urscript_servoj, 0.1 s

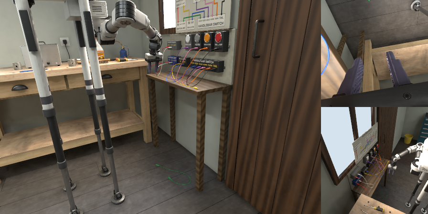R joints 94 105 -101 141 104 -60 -49, 518 -69 855, 2 29 -96, -100 2 -1, 40. Torso joints 615. Base. Camera -113 -1271 1061, 46 82 -33, 86 -50 -5
servoj([1.6478, 1.8264, -1.7601, 2.4635, 1.8107, -1.0430, -0.8592])
rq_move(163)
set_torso([0.615])
set_base([0.000, 0.000, 0.0000])

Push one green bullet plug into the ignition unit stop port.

servoj([1.6546, 1.8331, -1.7654, 2.4715, 1.8009, -1.0554, -0.8903])
set_base([0.000, 0.000, -0.0005])
